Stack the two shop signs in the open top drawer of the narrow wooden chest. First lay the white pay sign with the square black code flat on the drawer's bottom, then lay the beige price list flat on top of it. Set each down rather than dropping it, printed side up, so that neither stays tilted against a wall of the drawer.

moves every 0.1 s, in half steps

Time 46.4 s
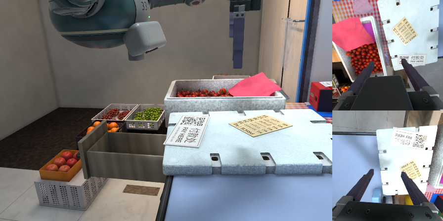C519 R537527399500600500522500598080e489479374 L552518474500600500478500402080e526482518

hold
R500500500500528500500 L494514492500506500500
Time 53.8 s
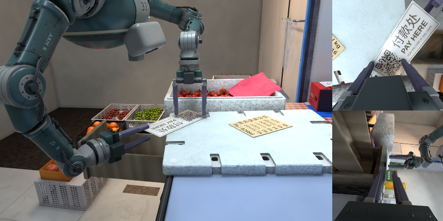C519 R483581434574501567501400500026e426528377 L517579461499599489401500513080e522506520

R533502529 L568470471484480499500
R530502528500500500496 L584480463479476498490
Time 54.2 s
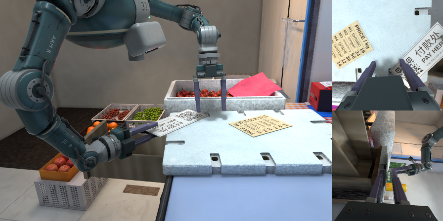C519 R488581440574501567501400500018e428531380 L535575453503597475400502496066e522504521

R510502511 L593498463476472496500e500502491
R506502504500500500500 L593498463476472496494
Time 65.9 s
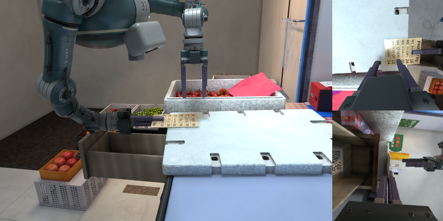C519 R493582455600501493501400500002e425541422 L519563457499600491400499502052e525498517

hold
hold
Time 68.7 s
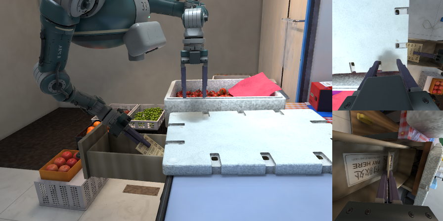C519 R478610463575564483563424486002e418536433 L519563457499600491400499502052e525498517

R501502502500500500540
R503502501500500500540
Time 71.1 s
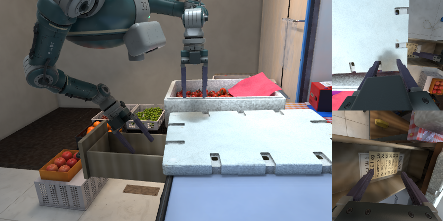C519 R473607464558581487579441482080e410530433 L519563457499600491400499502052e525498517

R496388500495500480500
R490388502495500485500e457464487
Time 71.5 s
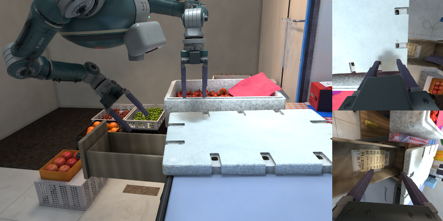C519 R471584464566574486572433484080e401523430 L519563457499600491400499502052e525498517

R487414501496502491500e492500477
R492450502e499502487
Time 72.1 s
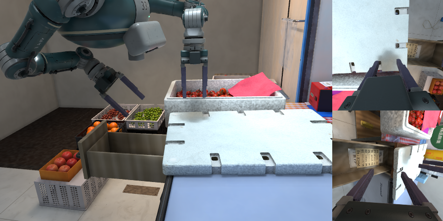C519 R469572465569571485569429485080e400523427 L519563457499600491400499502052e525498517

hold
hold
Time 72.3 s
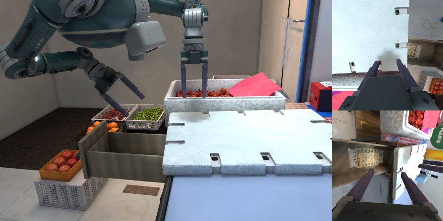C519 R469572465569571485569429485080e400523427 L519563457499600491400499502052e525498517

hold
hold
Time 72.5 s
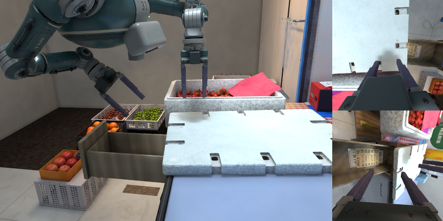C519 R469572465569571485569429485080e400523427 L519563457499600491400499502052e525498517

hold
hold
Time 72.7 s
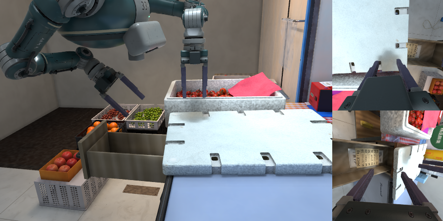C519 R469572465569571485569429485080e400523427 L519563457499600491400499502052e525498517

done
